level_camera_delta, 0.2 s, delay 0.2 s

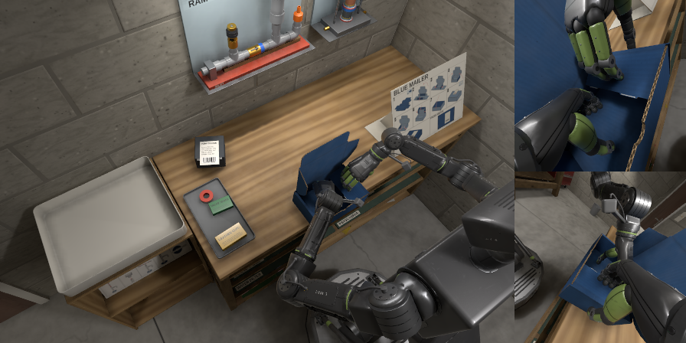R 380 1136 625, -7 100 -4, -84 -9 -54, 54, tips 15 12 124, 21 82 125, 4 80 125, -12 81 122, -28 83 109. L 268 1194 588, 0 100 1, -9 1 -100, 66, tips 14 -3 124, 21 -84 125, 4 -83 125, -13 -85 122, -27 -88 109. Base. Camera 1990, 0 86 51, 100 0 0

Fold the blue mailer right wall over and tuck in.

R509512489502501496470t502527495i500486498m500493499r500495500l500495500 L498522495499500500485t501489501i500503500m500500501r499498500l500500500 B500500500
